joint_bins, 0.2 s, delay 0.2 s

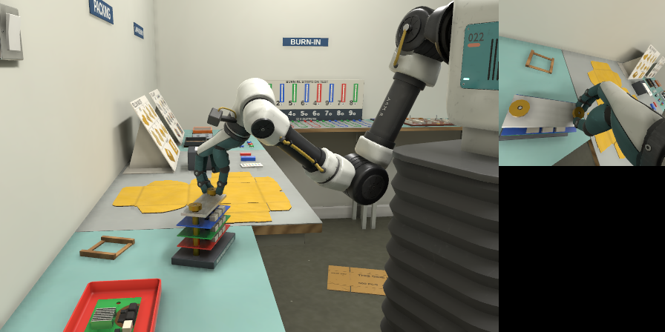R joints 15 11 113 -23 -106 53, 429 -365 929, 0 1 -100, 45 -90 -1, 18, tips 15 30 124, 24 64 126, 6 63 125, -10 43 56, -22 41 51. Torso joints 364. Base. Camera 757 500 1190, -42 -88 -22, -90 43 0

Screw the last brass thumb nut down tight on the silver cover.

129 128 127 127 127 129 9 128 125 129 128 128 128 128 129 128 128 128 128 128 128 128 128 128 128 128
